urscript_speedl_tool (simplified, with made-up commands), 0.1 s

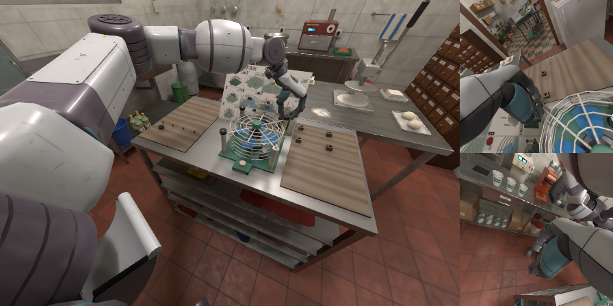R 637 211 -64, 0 100 0, -76 0 -64, 36, tips 21 30 153, 30 86 155, 6 86 155. L 251 349 593, 1 100 2, -99 0 16, 19, tips 23 -37 153, 30 -78 155, 6 -75 155. Base. Head 45 45. Camera 495, 0 70 71, 100 0 0

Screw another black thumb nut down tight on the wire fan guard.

right: speedl(in_tool([0.000, 0.000, 0.000, 0.00, 0.00, 0.00]), a=5)
right: rq_move(179)
right: set_thumb([0.000, 0.000, 0.000])
right: set_index([0.000, 0.000, 0.000])
right: set_middle([0.000, 0.000, 0.000])
left: speedl(in_tool([0.000, 0.006, -0.009, -0.04, 0.02, 1.59]), a=5)
left: rq_move(245)
left: set_thumb([0.000, 0.000, 0.000])
left: set_index([0.000, 0.000, 0.000])
left: set_middle([0.000, 0.000, 0.000])
set_base([0.000, 0.000, 0.00])
set_head([0.00, 0.00])
